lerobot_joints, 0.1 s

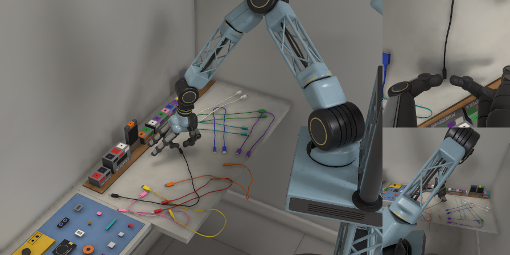R joints 51 55 38 112 -63 30 -5, 649 -209 858, 10 2 -99, 81 57 10, 14, tips 0 -20 158, 30 124 157, 0 17 160, -30 122 159. Torso joints 592. Base. Camera 116 1435 2290, 22 -76 -61, -96 -27 -2
{"j1.pos": 51.1, "j2.pos": 54.5, "j3.pos": 38.2, "j4.pos": 112.2, "j5.pos": -62.8, "j6.pos": 29.9, "j7.pos": -4.8, "grip.pos": 9, "thumb_x.pos": 0.0, "thumb_y.pos": -19.8, "thumb_z.pos": 157.6, "index_x.pos": 30.3, "index_y.pos": 124.5, "index_z.pos": 157.1, "middle_x.pos": 0.0, "middle_y.pos": 17.4, "middle_z.pos": 159.7, "ring_x.pos": -30.3, "ring_y.pos": 122.0, "ring_z.pos": 159.4, "t1.pos": 592.2, "forward.pos": 0.0, "left.pos": 0.0, "turn_left.pos": 0.0}

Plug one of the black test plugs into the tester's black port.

{"j1.pos": 50.2, "j2.pos": 54.9, "j3.pos": 37.2, "j4.pos": 113.1, "j5.pos": -64.3, "j6.pos": 28.6, "j7.pos": -4.6, "grip.pos": 9, "thumb_x.pos": 0.0, "thumb_y.pos": -19.9, "thumb_z.pos": 157.7, "index_x.pos": 30.3, "index_y.pos": 124.8, "index_z.pos": 156.7, "middle_x.pos": 0.0, "middle_y.pos": 17.7, "middle_z.pos": 159.8, "ring_x.pos": -30.3, "ring_y.pos": 125.6, "ring_z.pos": 155.9, "t1.pos": 592.2, "forward.pos": 0.1, "left.pos": 0.0, "turn_left.pos": 0.0}
